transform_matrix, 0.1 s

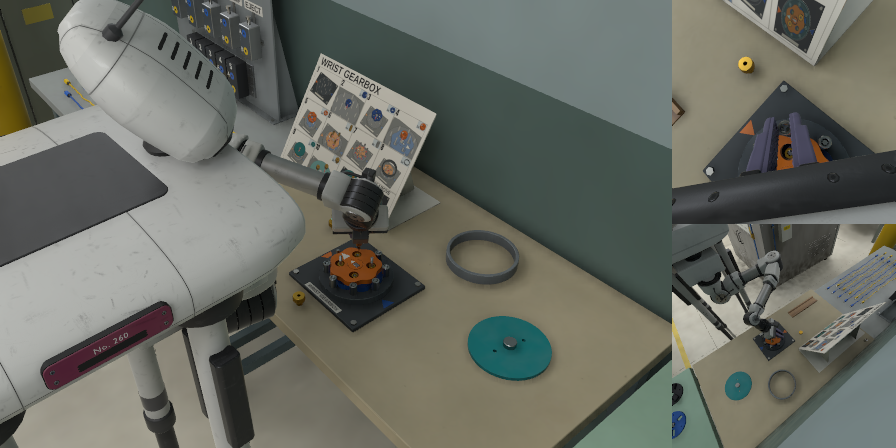R 626 141 88, 37 45 -81, 77 -64 0, 15. Base. Camera -136 -699 998, 50 61 -62, 76 -65 -2
matrix: 0.516 0.771 0.373 0.626 0.625 -0.637 0.451 0.141 0.585 0.001 -0.811 0.088; gripper: 0.015
base: 0.000 0.000 0.000

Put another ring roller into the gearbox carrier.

matrix: 0.516 0.770 0.374 0.627 0.625 -0.637 0.451 0.141 0.586 0.001 -0.811 0.079; gripper: 0.000
